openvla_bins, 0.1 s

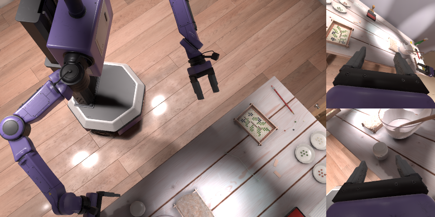R -194 400 1251, 79 24 56, -7 95 -31, 82. L 182 -63 1254, 34 93 13, -76 35 -55, 80. Camera 1413, 0 -31 -95

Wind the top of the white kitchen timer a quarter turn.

128 128 128 128 128 128 222 128 128 128 128 128 128 218
